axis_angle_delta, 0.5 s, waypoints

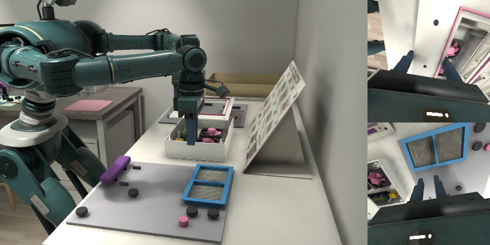R 558 -284 131, 0 0 -100, -6 -100 0, 26. L 496 47 131, -1 0 -100, 100 -5 -1, 73. Base. Camera 685 -1127 462, -17 93 -32, 99 17 -2

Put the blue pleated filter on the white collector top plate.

right position: 0.0 0.0 0.0; rotation: -0.75 0.65 0.11 0.1
left position: 0.0 -0.1 0.1; rotation: -0.35 -0.93 0.09 0.2; gripper: 6.3
base: 0.1 0.1 -0.6
